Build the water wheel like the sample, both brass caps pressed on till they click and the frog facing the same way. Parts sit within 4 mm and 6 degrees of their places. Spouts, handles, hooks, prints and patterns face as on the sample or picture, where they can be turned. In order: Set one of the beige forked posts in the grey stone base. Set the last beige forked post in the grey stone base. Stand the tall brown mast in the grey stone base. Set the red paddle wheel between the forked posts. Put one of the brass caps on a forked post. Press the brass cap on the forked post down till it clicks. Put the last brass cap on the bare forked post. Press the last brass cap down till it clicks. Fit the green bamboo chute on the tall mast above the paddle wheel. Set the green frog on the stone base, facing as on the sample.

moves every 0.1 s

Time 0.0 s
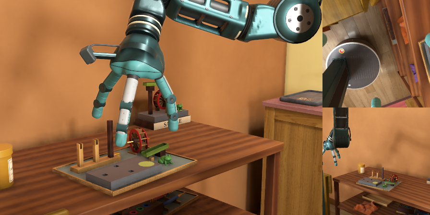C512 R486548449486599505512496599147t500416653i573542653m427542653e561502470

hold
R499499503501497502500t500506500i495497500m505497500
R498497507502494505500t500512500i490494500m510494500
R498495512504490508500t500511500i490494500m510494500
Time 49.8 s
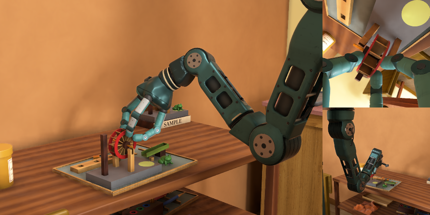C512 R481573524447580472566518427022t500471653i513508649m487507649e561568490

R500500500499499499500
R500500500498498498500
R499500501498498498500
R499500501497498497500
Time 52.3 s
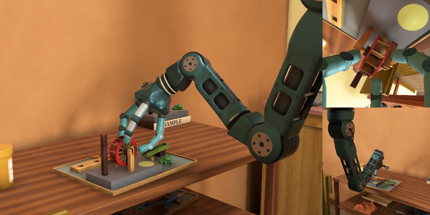C512 R480577524451581467569512428053t500465652i530518653m470517653e560568491

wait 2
Rt500505500i495497500m505497500
hold
Rt500505500m505497500
Rt500505500i495497500m504497500
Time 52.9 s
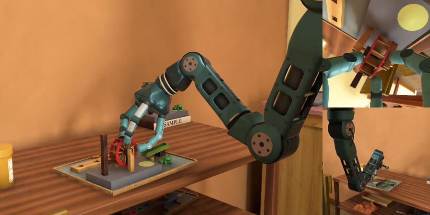C512 R480577524451581467569512428042t500471652i526515653m474515653e560568491

Rt500504499i495497498m505497498
Rt500502500i498499500m502499500
Rt500501500
Rm501500500
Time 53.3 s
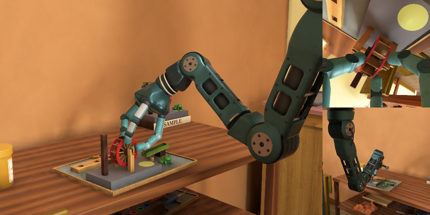C512 R480577524451581467569512428036t500473652i523513652m477513653e560568491

Rt500504499i495497498m505497498
Rt500507497i491495496m509495496
Rt500505498i494497497m506497497
Rt500504499i497499499m503498499
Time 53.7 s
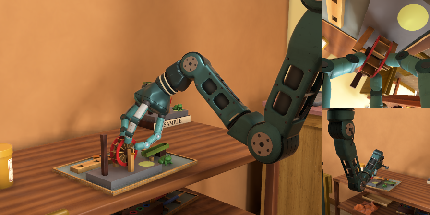C512 R480577524451581467569512428030t500474652i520511651m480511651e560568491

R499500501t500503499i499500500m501499500
R499500502
R498500502t500503499
Rt500502499i501500500m501500500
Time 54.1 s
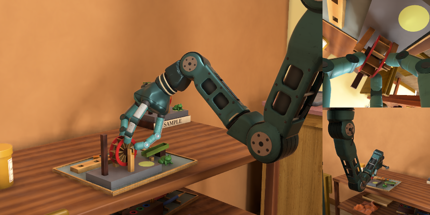C512 R480577524451581467569512428031t500474652i520512651m480511652e560567491

Rt500498500i504502501m496502501
Rt500494500i508505501m492505501
Rt500493500i509505501m491505501
Rt500494500m493504500
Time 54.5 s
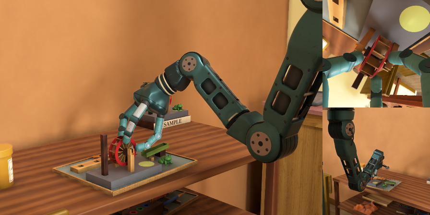C512 R480577524451581467569512428044t500469652i526515652m474515653e560567491

Rt500497500
hold
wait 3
R502493502
R504485503t500503500i498499500m502499500
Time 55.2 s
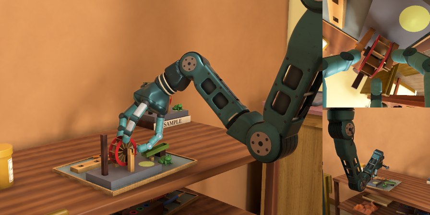C512 R480576524451581467569512428052t500466652i530517652m470517652e560567492

R505478505500500499500t500508500i493496500m507496500
R505477506500501498500t500504500i498499500m502499500
R502482512500504495500t500504498i494497498m506497498
R498491518499507492500t500502500i498499500m501499500
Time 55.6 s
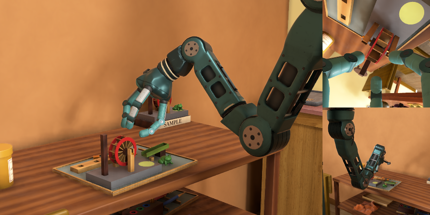C512 R482568527453582468567510427041t500471652i526515652m475515652e556565497

R492501524500510488500t500504500i496498500m503498500
R489508528500512486500t500502501m502499501
R488512529501513486500t500504501i497498501m503498501
R488513530502514486500t500501500i499500500m501499500
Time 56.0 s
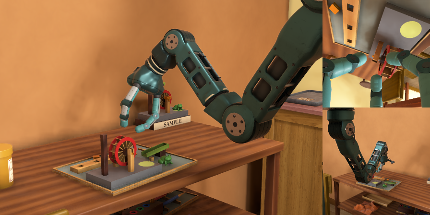C512 R478570538464590474555498417034t500475652i522513652m478513652e547559503

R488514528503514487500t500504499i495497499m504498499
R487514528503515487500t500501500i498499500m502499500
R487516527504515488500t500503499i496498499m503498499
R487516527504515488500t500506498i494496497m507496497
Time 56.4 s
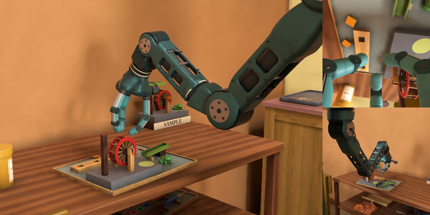C512 R473576550477596484536493407028t500478652i519511652m480511652e538552507

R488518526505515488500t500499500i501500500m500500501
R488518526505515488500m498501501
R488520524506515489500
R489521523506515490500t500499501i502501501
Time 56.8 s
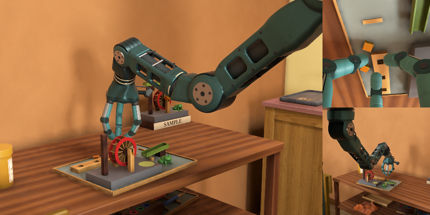C512 R469584561492599493514494401028t500477652i519511652m481511652e528542510

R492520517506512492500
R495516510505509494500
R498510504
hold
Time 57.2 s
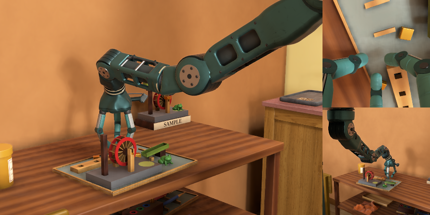C512 R467591567500600500501500400029t500477653i520511652m480511652e521534512

hold
hold
R502496499500505500500t500499500i501500500
R504491498500510500500
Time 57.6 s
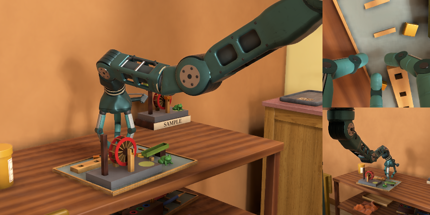C512 R467590566500600500499500400029t500477653i520511652m480511652e521534512

R507489496500515500500
R512490494500517500500
R516492493500518500500
R517495492499519500500
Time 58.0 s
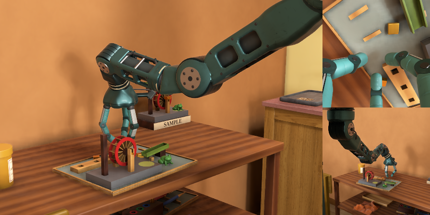C512 R471586564499600500476500403030t500476653i520512652m480512652e522536511

R517497492499519500500
R517500492500519499500
R517502492500519499500
R517503492500519500500
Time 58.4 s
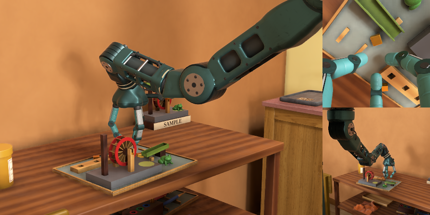C512 R478586561499600500450500413030t500476653i520512652m480512652e524539509

R516506493499519500500
R514509493499518499500
R510511495499515499500
R506510497500512500500
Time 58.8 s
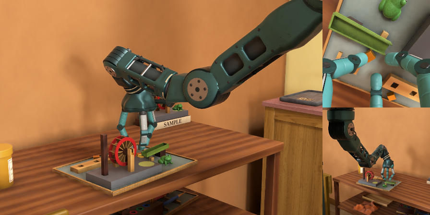C512 R484589558500600500430499428030t500476653i520512652m480512652e526541509

R502506499500507500500
hold
R500500500
hold
R500501500
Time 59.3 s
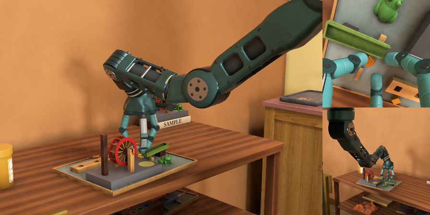C512 R485591558500600500426499433030t500476653i520512652m480512652e526541509

R500507500500499500500
R500513500500498500500
R500514500
R499512500
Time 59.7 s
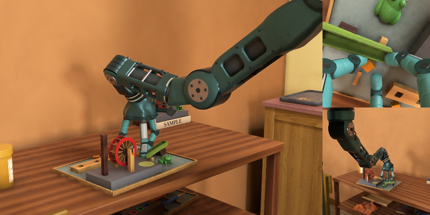C512 R485595558500600500427499431029t500476653i520512652m480512652e526541509

R500507500
hold
hold
R500501500t500503500i498499500m502499500
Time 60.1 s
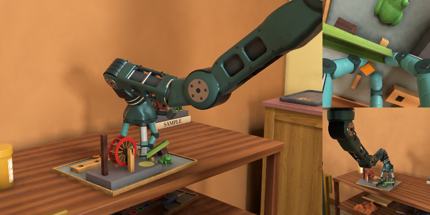C512 R484596558500600500427500431029t500477652i520512652m480512652e526542509

Rt500505500i496498500m504498500
hold
Rt500505500i496498500m504498500
Rt500501500i499500500m501499500
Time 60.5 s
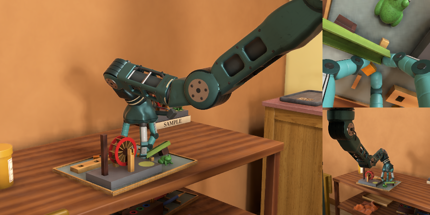C512 R485596558500600500427500431021t500481653i517510652m483510652e526541509

Rt500504498i495497498m505497498
Rt500507497i492495496m510494495
Rt500509496i490494495m511493494
hold
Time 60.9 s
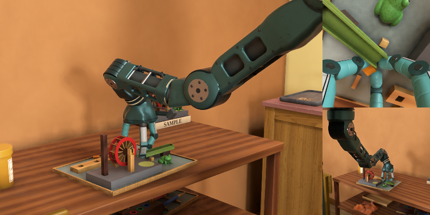C512 R484596558500600500427500431013t500482652i509505649m485509652e526542509

Rt500509496m511494495
hold
hold
R500498500
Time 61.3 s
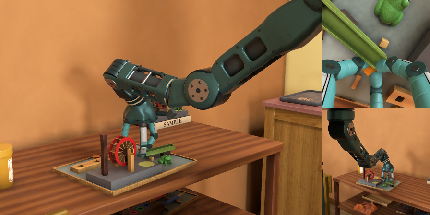C512 R484596558500600500427500431010t500483652i506503647m485508652e526542509

R500493500e500492500
R500484500e500482500
R500476500e499475500
R500471500e499475500
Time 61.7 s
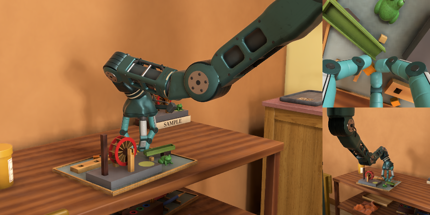C512 R484590558500600500427500431010t500483652i506503647m485509652e526536509

R500471500e499476500
R500474500e499477500
R500478500e500477500
R500478500e500477500
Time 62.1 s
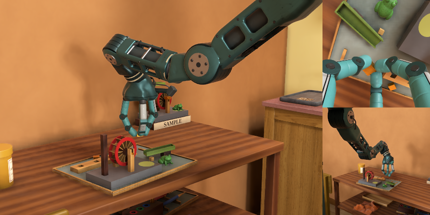C512 R484579558500600500427500431010t500483652i506503647m485509652e526526509

R500479500e500477500
R501485500e500479500
R501494500e500489500
hold
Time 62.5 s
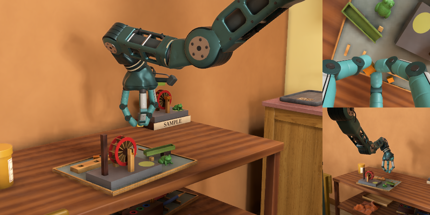C512 R485573558500600500427500431010t500483652i506503647m485509652e526518509

hold
hold
hold
R502493497500497501500
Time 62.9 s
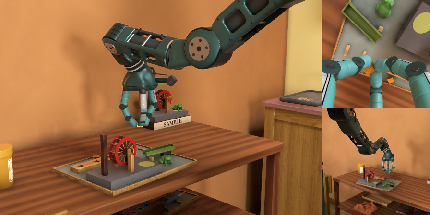C512 R485574558500600500427500431010t500483652i506503647m485509652e526518509

R505488492500494503500
R510485483500491506500
R514485474500488508500
R517487467501486509500
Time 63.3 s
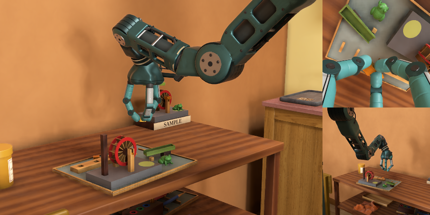C512 R488568552492600499436495423010t500483652i506503647m485509652e534528503

R516490463501485510500
R514493461502485510500
R511495460502485510500
R506498459503485510500
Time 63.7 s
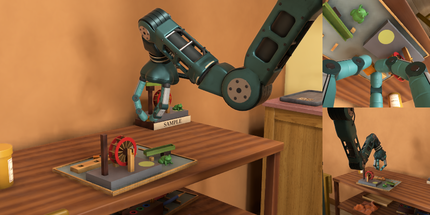C512 R493565536478598499455490411010t500483652i506503647m485509652e547540491

R500501459503485510500
R492507462503486509500
R485512466503489508500
R481518475502494505500
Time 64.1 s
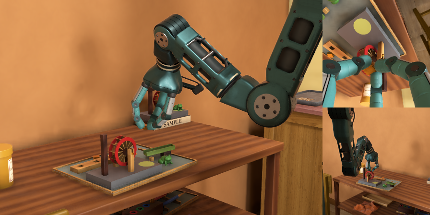C512 R491567520466594499474490404010t500483652i506503647m485509652e557545481

R481521485
R487520493
R494515498
R499509500
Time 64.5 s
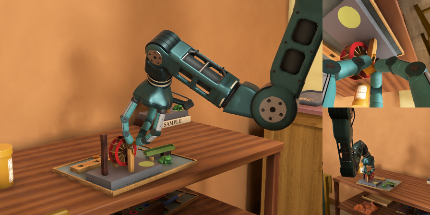C512 R485575516465594499476490403010t500483652i506503647m485509652e558546479

R501503500
hold
hold
R500502500501499502500
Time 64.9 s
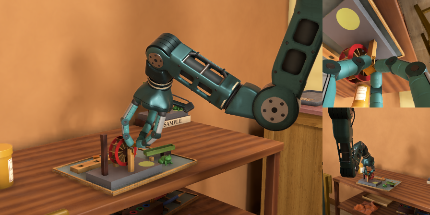C512 R485576516465594499476490403010t500483652i506503647m485509652e558546479

R500504500501499503500
R500504499501499503500
R500503500
R498502500
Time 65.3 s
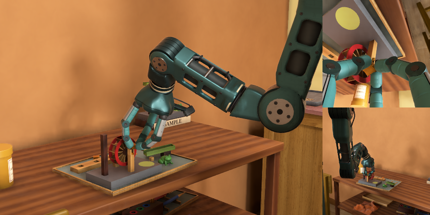C512 R485577516461592500478490403010t500483652i506503647m485509652e561547478

R497500500
R496499499
R496500500500500499500
R496500500500500495500
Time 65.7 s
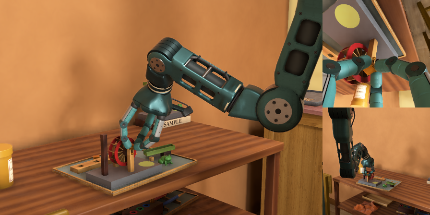C512 R483577516462592500478490403010t500483652i506503647m485509652e560546479

R497499500501500492500t500508497m511493494
R498500500501500492500
R498501500500500494500
R498501500500500494500
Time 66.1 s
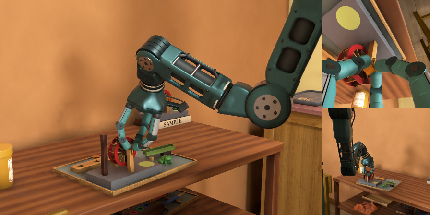C512 R483578516471596500477493403010t500483652i506503647m485508652e554545480

R499501500500500492500
R498500500501500490500
R498500500501500488500
R498500500501500487500
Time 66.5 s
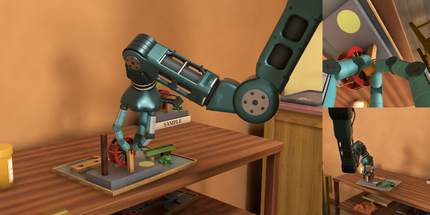C512 R483578516485599501476497403010t500483652i506503647m485509652e547542481

R499500500501500488500
R500500501500500493500
hold
hold
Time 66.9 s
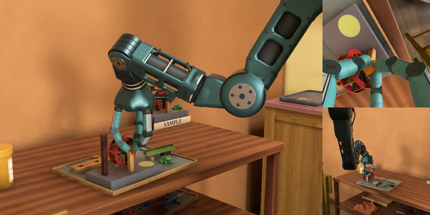C512 R483578516496600501476500403010t500483652i506503647m485509652e542539482

hold
hold
R500501500t500506498m508494496
Rt500502499m503498499
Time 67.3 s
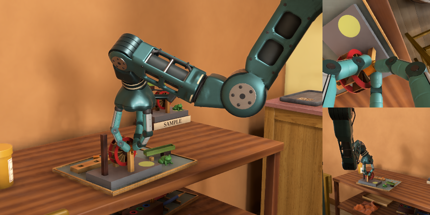C512 R483578516495600501476500403010t500483652i506503647m485509652e542539482

Rt500499500m499500500
Rt500499500i501501500m499501500
Rt500498500i502501501m499501500
Rt500498500i503502501m498501500
